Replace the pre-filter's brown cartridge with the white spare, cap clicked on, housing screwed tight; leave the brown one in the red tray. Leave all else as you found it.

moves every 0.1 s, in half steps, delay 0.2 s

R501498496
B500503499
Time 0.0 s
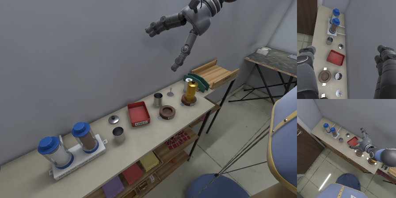C542 R514544373423563490455459579152t500408677i515590678m485590678e632457471

B498511497
B497522494
B495532490
B494542487
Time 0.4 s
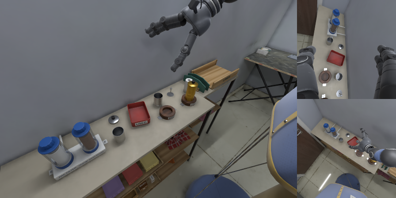C542 R514544372423563490456459580152t500408677i515590678m485590678e632457469

B493549486
B492556484
B492561482
B492563481
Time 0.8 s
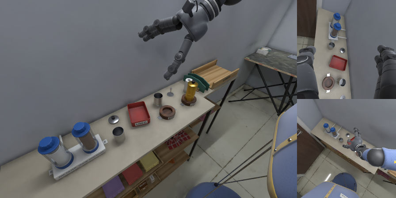C542 R507544358423563493459459581152t500408677i515590678m485590678e628456453

B491564481
B491563482
B492561483
B493556484
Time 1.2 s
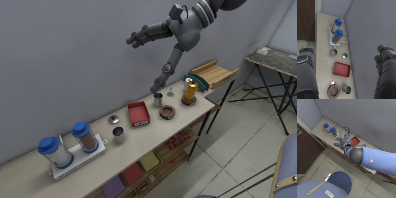C542 R496544342422563498464459584152t500408677i515590678m485590678e624457430

B493549486
B494541488
B496531491
B497521494
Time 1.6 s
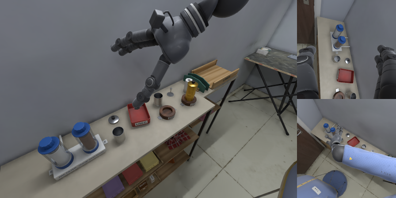C542 R487544328423563501468459585152t500408677i515590678m485590678e619457409

B498510497
hold
hold
hold
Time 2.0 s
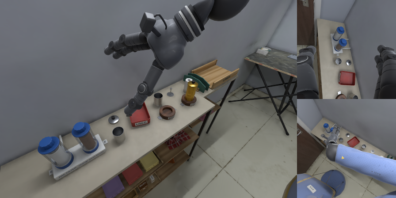C542 R484544324423563503469459586152t500408677i515590678m485590678e617458401

hold
R483506492475524494500t500501500i500499500m500499500
R472516496447550490500t500510500i500490500m500490500
R467522499439560488500t500512500i500488500m500488500e455492490
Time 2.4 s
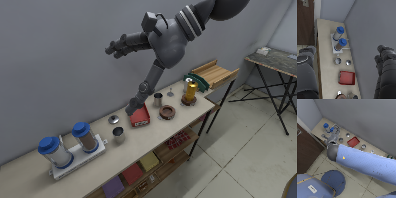C542 R484544324423564503471462588152t500408677i515590678m485590678e616457401

R469520501439562488500t500510499i500489499m500489499e456490488
R469518499441564489500t500508499i500490499m500490499e455494490
R469520499443566489500t500507500i500489500m500489500e453500491
R468520497443568489500t500506500i500488500m500488500e451504491
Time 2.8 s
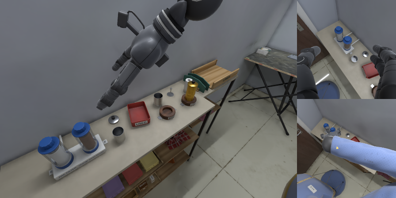C542 R476549325431572504515508599132t500421677i515576678m485576678e605454398

R467520499445570490500t500506500i500488500m500488500e450508493
R467520499447572490500t500507500i500488500m500488500e450510493
R467520499449574490500t500508500i500488500m500488500e449512490
R467520499451576491500t500509500i500488500m500488500e449516490
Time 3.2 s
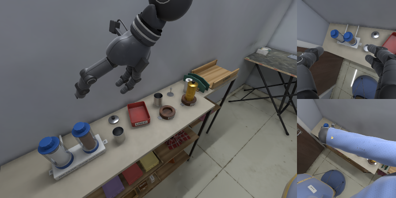C542 R470555325440580505562543565109t500430677i515561678m485561678e593454395

R467522499453578491500t500509500i500488500m500488500e448520492
R466522498453580489500t500509500i500488500m500488500e448522492
R466520498455584490500t500510500i500489500m500489500e446524492
R466522498457586490500t500509500i500495500m500495500e446528492
